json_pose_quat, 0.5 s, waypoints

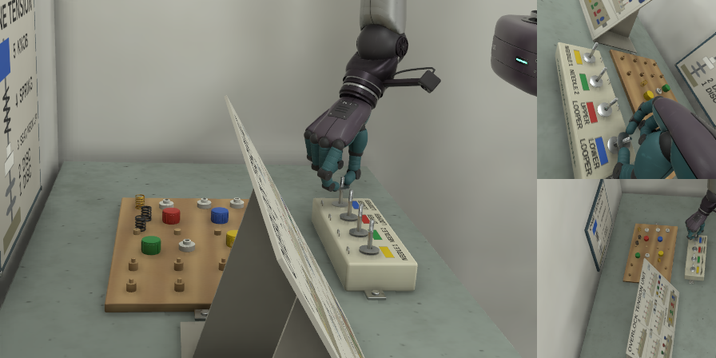R 352 -60 51, 0 0 -100, 64 77 0, 11, tips 17 28 107, 18 63 108, 6 45 63, -10 43 56, -22 42 51. Base. Camera 511 1062 423, -4 -95 -30, -100 3 5
{"arm": {"position": [0.352, -0.060, 0.051], "rotation": [0.000, 0.341, 0.940, 0.002], "gripper": 0.011, "thumb": [0.017, 0.028, 0.107], "index": [0.018, 0.063, 0.108], "middle": [0.006, 0.045, 0.063], "ring": [-0.010, 0.043, 0.056], "little": [-0.022, 0.042, 0.051]}, "base": [0.000, 0.000, 0.000]}

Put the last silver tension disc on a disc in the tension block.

{"arm": {"position": [0.352, -0.060, 0.039], "gripper": 0.000, "thumb": [0.016, 0.031, 0.105], "index": [0.019, 0.058, 0.106], "middle": [0.006, 0.044, 0.063], "ring": [-0.010, 0.043, 0.055], "little": [-0.021, 0.042, 0.051]}}
